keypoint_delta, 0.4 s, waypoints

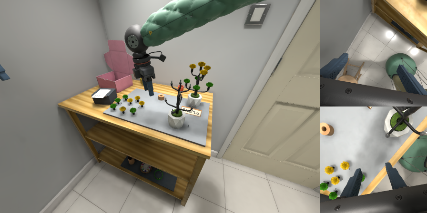R -53 233 466, 13 99 6, 45 0 -89, 52. L -621 138 382, 0 100 0, 100 0 -1, 110. Base. Head 1 35. Camera 421, 0 57 82, 100 0 0

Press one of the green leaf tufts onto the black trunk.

R384606525505496514522497524 L500500500500500500500501500 B500500500
